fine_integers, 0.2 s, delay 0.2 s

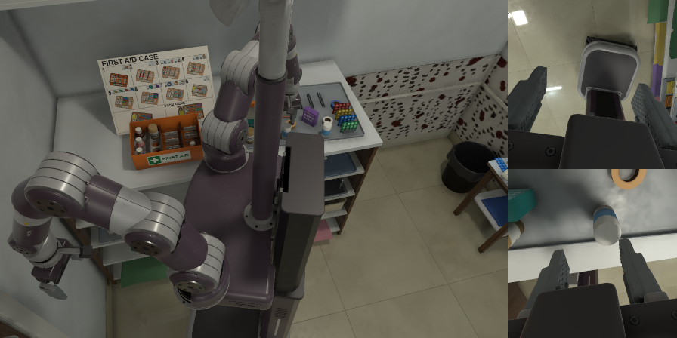R -103 -551 116, 2 1 -100, -94 -33 -2, 56. L 418 178 213, 0 0 -100, 0 -100 0, 94. Base. Camera -78 499 1168, 5 -60 -80, -99 -11 2
-10302,-55112,11579,-25524,18032,-138,5634,41779,17829,21288,-31403,1,24,9400,0,0,0

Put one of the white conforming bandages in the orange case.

-12365,-55376,11420,-25589,18096,7,5634,41798,17829,21283,-31403,1,32,9400,0,1,0
